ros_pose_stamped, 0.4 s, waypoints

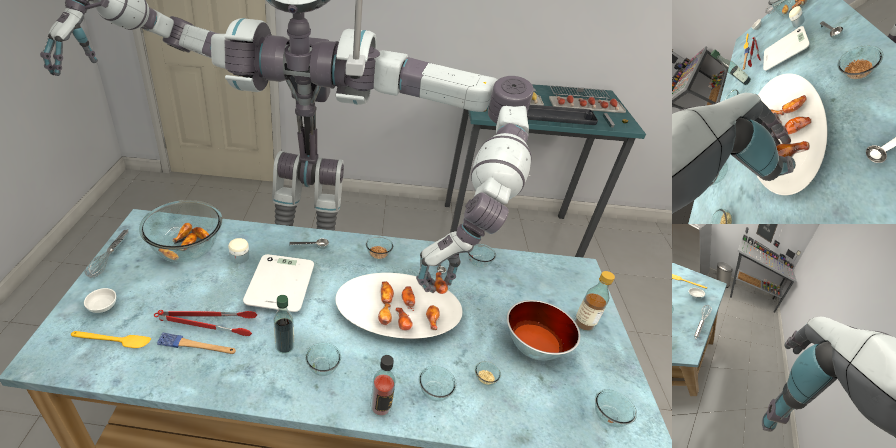R 192 -740 448, 1 0 -100, 94 -34 1, 119, tips 21 -14 152, 30 130 154, 6 130 155. L 556 551 96, -1 16 -99, -36 92 15, 25, tips 22 -33 153, 30 -76 154, 6 -81 156. Base. Camera 1605 469 1060, -78 -16 -61, -22 97 3
right_pose: {position: {x: 0.1920, y: -0.7401, z: 0.4483}, orientation: {x: 0.817, y: 0.576, z: 0.004, w: 0.002}}
right_gripper: {position: 0.1190}
right_thumb: {thumb_x: 0.0213, thumb_y: -0.0137, thumb_z: 0.1519}
right_index: {index_x: 0.0299, index_y: 0.1296, index_z: 0.1536}
right_middle: {middle_x: 0.0058, middle_y: 0.1303, middle_z: 0.1545}
left_pose: {position: {x: 0.5556, y: 0.5513, z: 0.0959}, orientation: {x: -0.183, y: 0.980, z: 0.078, w: 0.011}}
left_gripper: {position: 0.0250}
left_thumb: {thumb_x: 0.0219, thumb_y: -0.0331, thumb_z: 0.1534}
left_index: {index_x: 0.0302, index_y: -0.0756, index_z: 0.1544}
left_middle: {middle_x: 0.0057, middle_y: -0.0815, middle_z: 0.1557}
base: {forward: 0.0000, left: 0.0000, turn_left: 0.000}

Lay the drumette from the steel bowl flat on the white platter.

right_pose: {position: {x: 0.1920, y: -0.7399, z: 0.4485}, orientation: {x: 0.817, y: 0.576, z: 0.004, w: 0.002}}
right_thumb: {thumb_x: 0.0212, thumb_y: -0.0135, thumb_z: 0.1519}
right_index: {index_x: 0.0300, index_y: 0.1295, index_z: 0.1536}
right_middle: {middle_x: 0.0057, middle_y: 0.1302, middle_z: 0.1545}
left_pose: {position: {x: 0.5503, y: 0.5303, z: 0.0465}, orientation: {x: -0.106, y: 0.991, z: 0.078, w: 0.005}}
left_gripper: {position: 0.0101}
left_thumb: {thumb_x: 0.0219, thumb_y: -0.0421, thumb_z: 0.1514}
left_index: {index_x: 0.0302, index_y: -0.0726, index_z: 0.1534}
left_middle: {middle_x: 0.0060, middle_y: -0.0756, middle_z: 0.1538}
base: {forward: -0.0002, left: 0.0000, turn_left: 0.000}
